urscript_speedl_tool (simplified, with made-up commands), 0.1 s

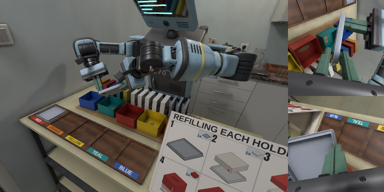R -179 295 549, 38 74 -55, -92 36 -16, 1. L -82 240 521, -53 68 50, -37 -72 59, 22. Base. Camera 1339, 3 49 87, 100 -5 0

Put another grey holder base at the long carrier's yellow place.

right: speedl(in_tool([0.000, 0.000, 0.000, 0.00, 0.00, 0.00]), a=5)
right: rq_move(255)
left: speedl(in_tool([-0.120, -0.032, -0.100, 0.22, -0.18, -0.21]), a=5)
left: rq_move(204)
set_base([0.000, 0.000, 0.00])
